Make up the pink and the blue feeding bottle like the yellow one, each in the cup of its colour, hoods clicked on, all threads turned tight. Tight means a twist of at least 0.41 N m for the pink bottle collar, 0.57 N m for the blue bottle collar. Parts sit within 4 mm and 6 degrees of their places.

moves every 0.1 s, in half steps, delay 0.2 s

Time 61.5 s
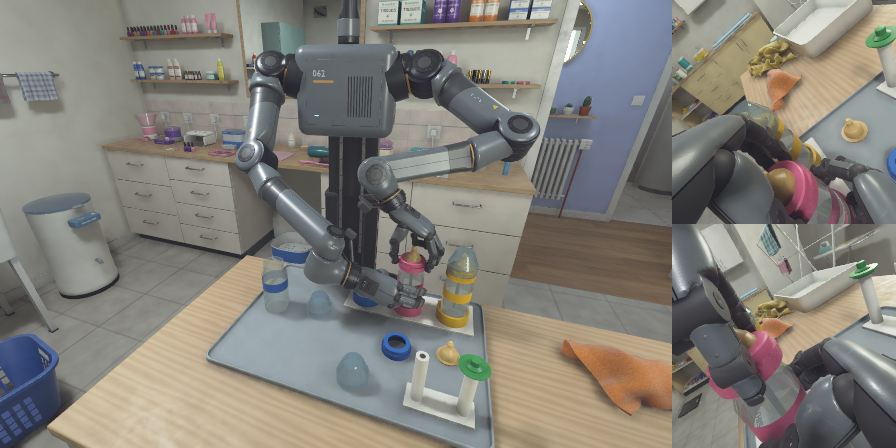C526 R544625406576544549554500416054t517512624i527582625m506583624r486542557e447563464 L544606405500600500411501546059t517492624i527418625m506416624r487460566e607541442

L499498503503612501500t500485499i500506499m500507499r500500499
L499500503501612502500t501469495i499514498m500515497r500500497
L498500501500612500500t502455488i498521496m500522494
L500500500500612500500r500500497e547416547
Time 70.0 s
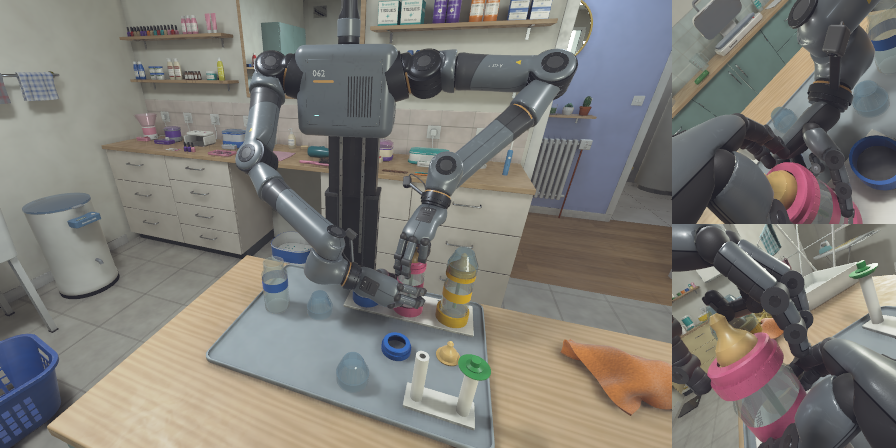C526 R544625406576544549554500416054t517512624i527582624m506583624r486542557e447563464 L544606406500600501550499587077t517500624i528408625m506407625r487460566e627511457

L500502500499396498500
L499502503499396498500e445582455
L499502503501410497500
L499502503501448497500
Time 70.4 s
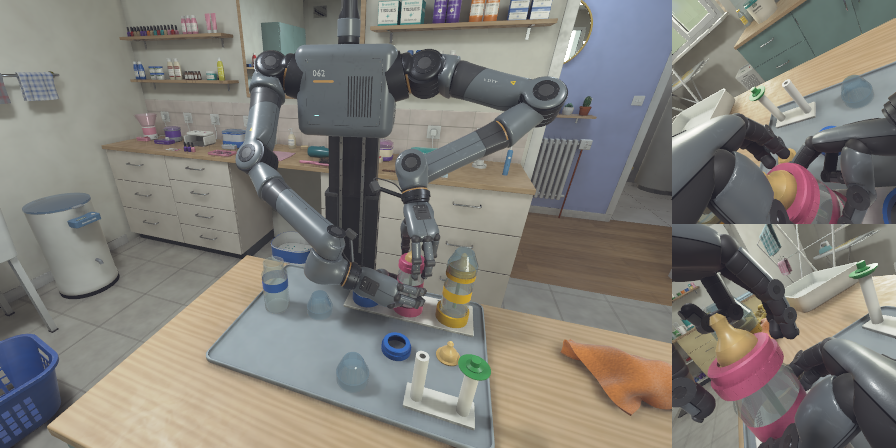C526 R544625406576544549554500416054t517512624i527582624m506583624r486542557e447563464 L544606405499600499475500597075t517499624i528408625m506407625r487460567e621527451

L499502503
L499502503502498499500
hold
L500500500
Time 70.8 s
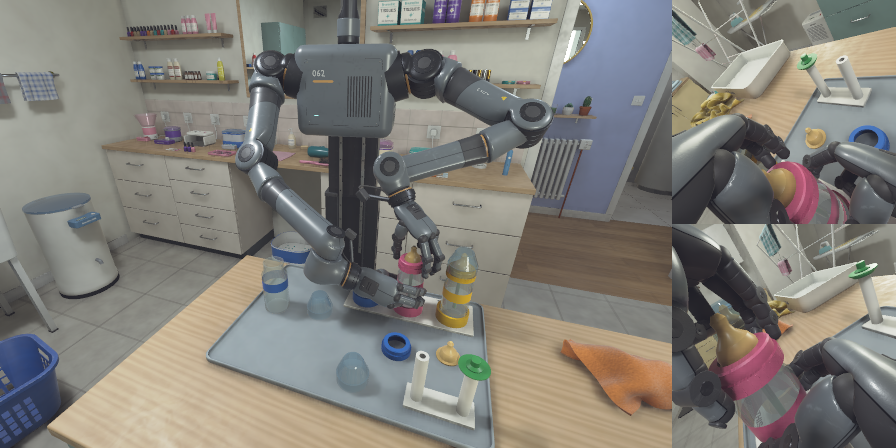C526 R544625406576544549554500416054t517512624i527582624m506583624r486542557e447563464 L544606405500600499437501578075t517499624i528408625m506407625r487460567e614536446

hold
L497500499e502528520
Le502554540
Le499564551
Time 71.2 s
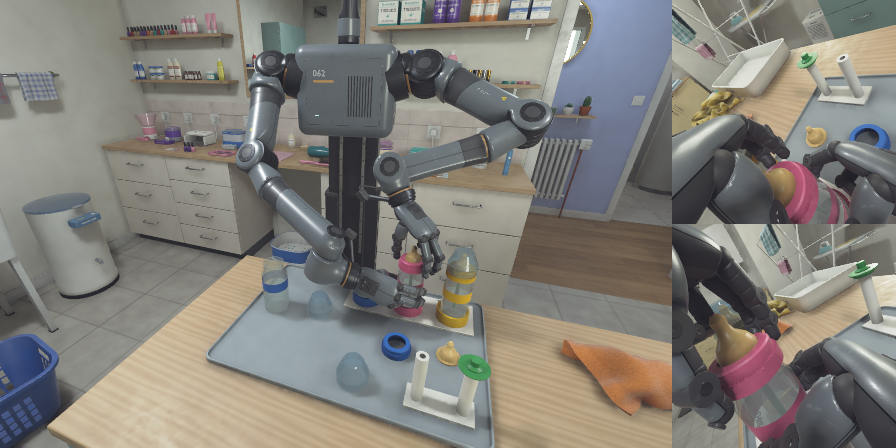C526 R544625406576544549554500416054t517512624i527582624m506583624r486542557e447563464 L544606405500600500437500578075t517499624i528408625m506407625r487460567e614538448

Le494564551
Le489564554
L498500501e483564555
Le477562557
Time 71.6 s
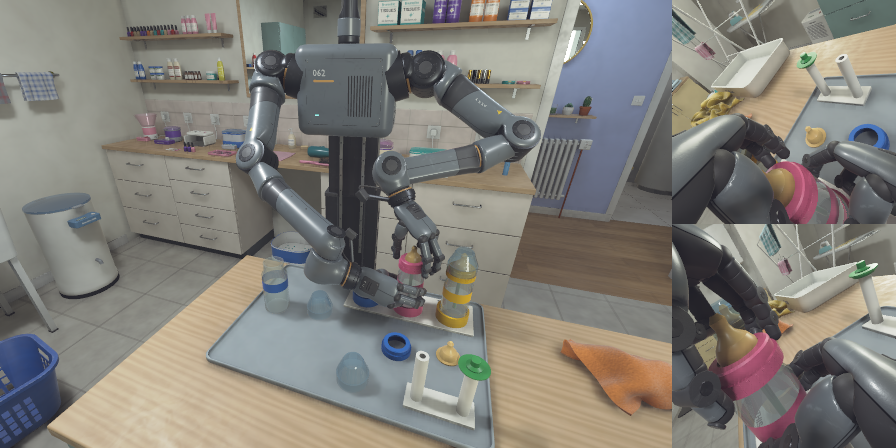C526 R544625406576544549554500416054t517512624i527582624m506583624r486542557e447563464 L544606406500600500437500578075t517499624i528408625m506407625r487460567e613552459

L498500501e470562561
Le464558559
Le458554560
Le452552561
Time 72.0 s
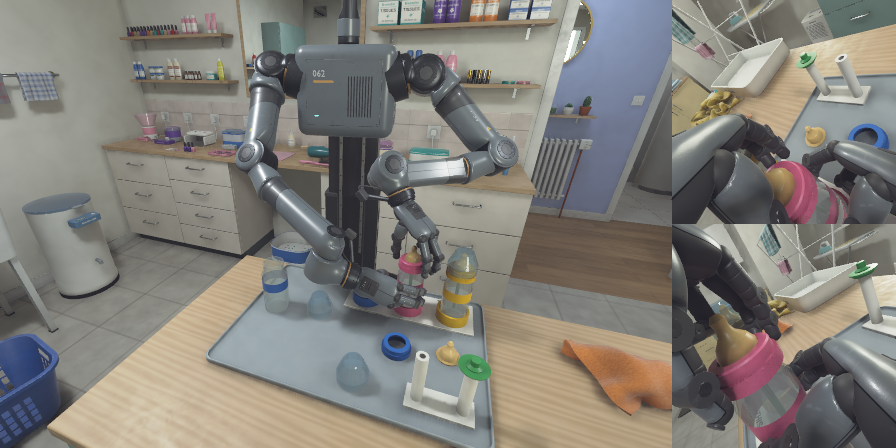C526 R544625406576544549554500416054t517512624i527582624m506583624r486542557e447563464 L544606406500600500437500578075t517499624i528408625m506407625r487460567e606565471

L497500499e448548562
Le442544560
Lt500496500i500504500m500505500e456530543
L500502500
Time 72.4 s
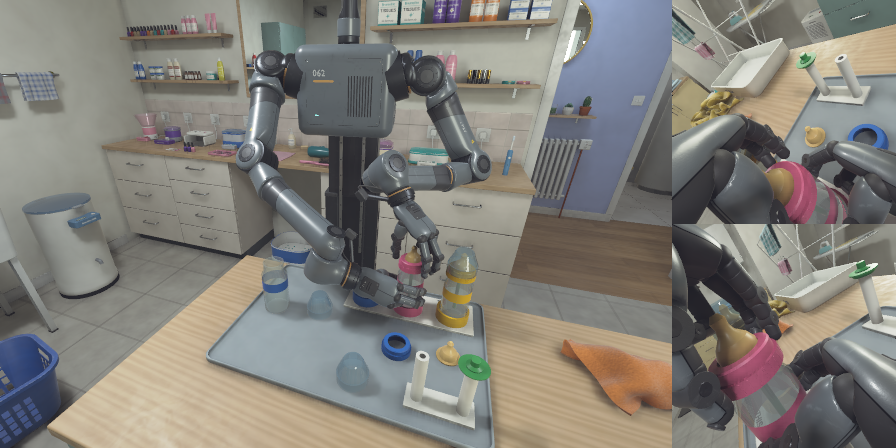C526 R544625406576544549554500416054t517512624i527582624m506583624r486542557e447563464 L544606405500600500437500578075t517499624i528408625m506407625r487460567e595575484

Lt500496500i500504500m500505500
L500502500t500496500i500504500m500505500
Lt500496500i500504500m500505500
Rt505545486i499477496m499478495 L498500501500502500500t500496500i500504500m500505500
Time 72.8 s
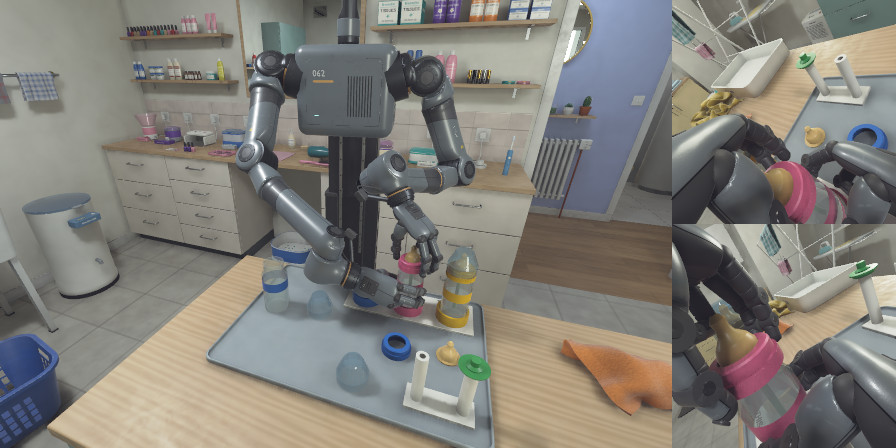C526 R544625406576544549554500416054t517512624i527582624m506583624r486542557e447563464 L544606405500600500437500578067t517496624i527412625m506412625r487460567e593576486

Lt500496500i500504500m500501500
L500500500t500496500i500504500
L500500500500528500500t500496500i500505500m500499500
L500500500500572500500t500501500i500499500m500501500
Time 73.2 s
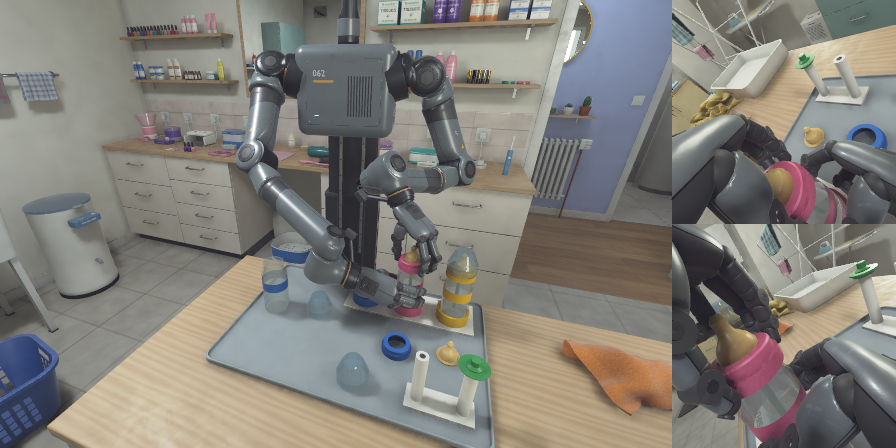C526 R544625406576544549554500416054t517512624i527582624m506583624r486542557e447563464 L544607406500600500438500578059t517491624i527417625m506415625r487460567e593576486

L501502502500588500500t501483498i499508499m500509498r500500499
L501500502501578502500t502467494i499516498m500517497r500500497
L500500500501568502500t503455487i498521496m500522494
L499500498500564500500t503457488r500500497
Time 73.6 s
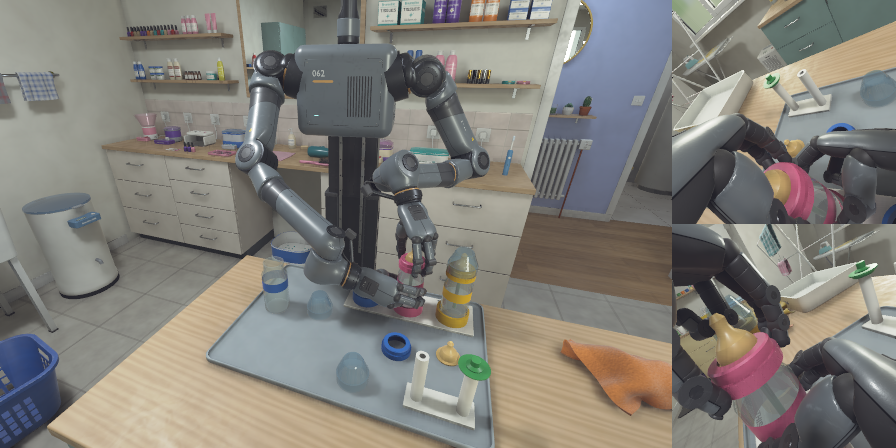C526 R544625406576544548554500416054t517512624i527582624m506583624r486542557e447563464 L544607406501600500480500598055t518489624i527420625m506416624r487460566e609567489

L499500498500562500500t503455486i498522495m500524493r500500497e558436485
L502500499500560500500m500524494
L503500498498560501500r500500497
L503500496499562503500r500500497
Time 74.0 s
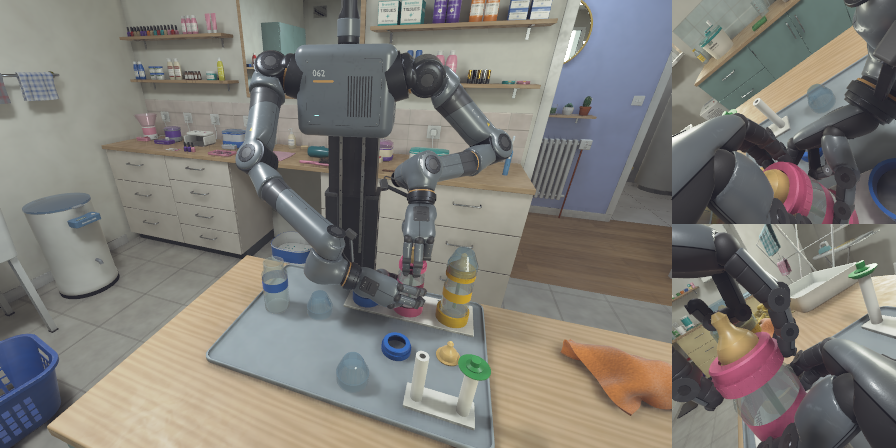C526 R544625406576544548554500416054t518512624i527582624m506583624r486542557e447563464 L543607406501600501526499597052t518488624i526421624m506417624r487460562e621554486

L501500497501562502500
L500502496500562500500i498521496r500499497
L500502496500562500500
L503502496501562502500
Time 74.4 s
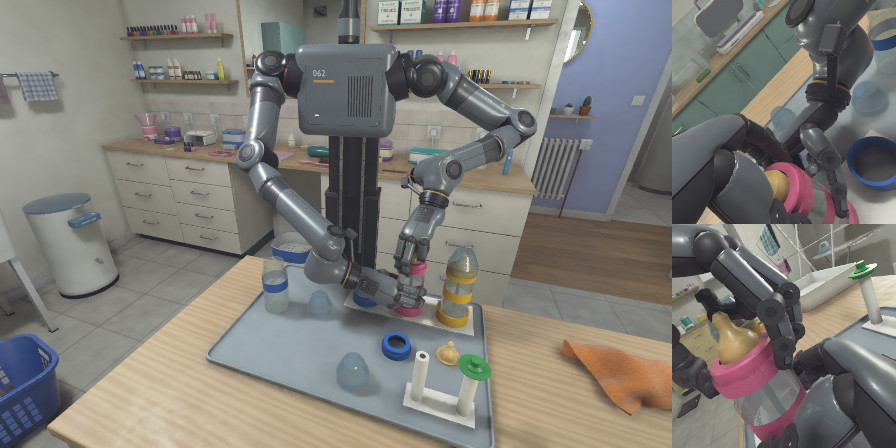C526 R544625406576544548554501416054t518512624i527582624m506583624r486542557e447563464 L543607406501600501561499579052t518488624i526421624m506417624r487460559e627542481

L503502494499562503500
L503502494499560503500t502455486r500499499
Ri499476496m499477495 L503502494500562500500
L502502495500562500500
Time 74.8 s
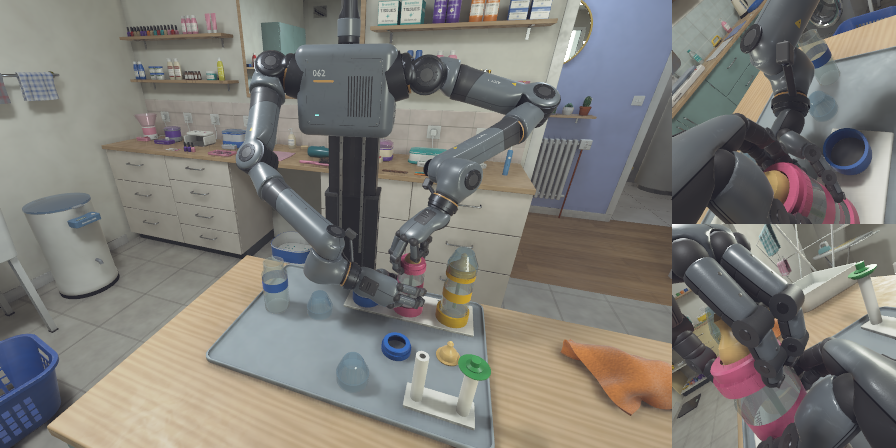C526 R544625405576544548554501416054t518512624i527583624m506583624r486542557e447563464 L544607407501600500592499539052t518488624i526422624m506417624r487459557e629524466

L498502497501564502500
L496502497501564502500
L496502497501556502500t496455486
R499500498500500500500t502545486i499476496m499478495 L500500500500492500500
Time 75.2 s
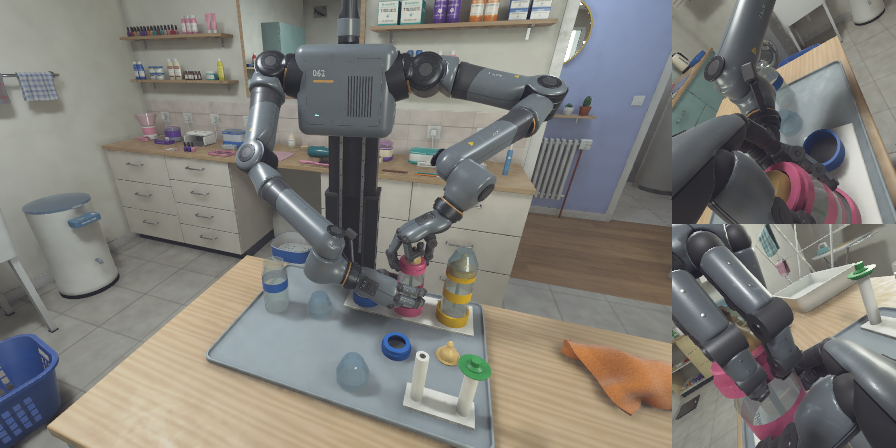C526 R544625405576544548553500415054t519512624i527582624m506583624r486542557e446563464 L544606406501600500600499497052t524488624i526421625m506418624r486458556e626525459

Lt493455486
Rt501545486i499477496m499479495
Rt501545486i499476496m499478495
Ri499476496m499478495
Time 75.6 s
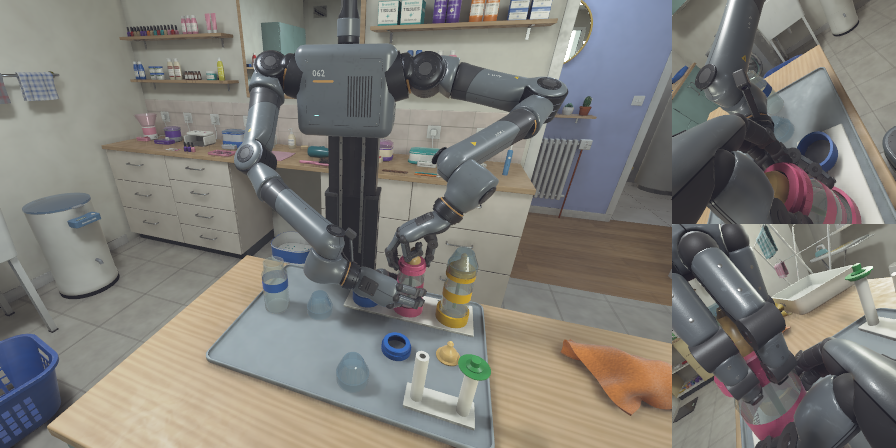C526 R544624405577544547552500414054t519512624i527582624m506582624r486542557e446563464 L544606407502600500600498496052t518488624i526421625m506417625r486458556e626524459

Rt500537491i499481497m499482496 Lt499463491i499517497m500520495
Rt500515498i500493499m500493499 L499502498t499485498i500507499m500508499
Rt500499500i500501500m500500501 Lt500501500i500499500m500499500
R497500499t500499500i500501500m500501500 Lt500501500
